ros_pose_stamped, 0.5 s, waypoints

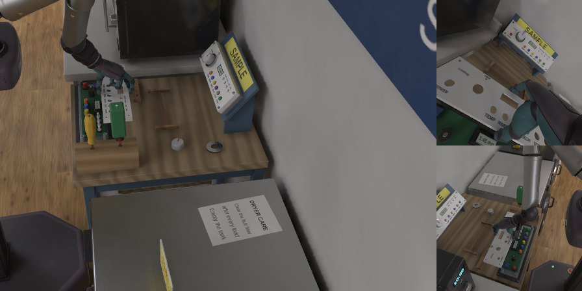R 432 84 98, 1 0 -100, 100 -7 1, 89, tips 15 -4 124, 23 101 126, 6 99 125, -10 42 56, -22 41 51. Base. Camera 297 -1507 1209, 24 72 -65, 96 -27 5
pose: {position: {x: 0.4316, y: 0.0843, z: 0.0977}, orientation: {x: 0.730, y: 0.683, z: 0.003, w: 0.003}}
gripper: {position: 0.0892}
thumb: {thumb_x: 0.0153, thumb_y: -0.0044, thumb_z: 0.1241}
index: {index_x: 0.0230, index_y: 0.1011, index_z: 0.1258}
middle: {middle_x: 0.0062, middle_y: 0.0986, middle_z: 0.1251}
ring: {ring_x: -0.0099, ring_y: 0.0422, ring_z: 0.0561}
little: {little_x: -0.0217, little_y: 0.0412, little_z: 0.0510}
base: {forward: 0.0000, left: 0.0000, turn_left: 0.000}

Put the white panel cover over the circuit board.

pose: {position: {x: 0.3501, y: 0.0853, z: 0.0780}, orientation: {x: 0.730, y: 0.684, z: 0.000, w: 0.002}}
gripper: {position: 0.0744}
thumb: {thumb_x: 0.0152, thumb_y: 0.0048, thumb_z: 0.1253}
index: {index_x: 0.0236, index_y: 0.0984, index_z: 0.1268}
middle: {middle_x: 0.0063, middle_y: 0.0929, middle_z: 0.1251}
ring: {ring_x: -0.0100, ring_y: 0.0424, ring_z: 0.0560}
little: {little_x: -0.0210, little_y: 0.0404, little_z: 0.0516}
base: {forward: 0.0003, left: 0.0002, turn_left: 0.000}
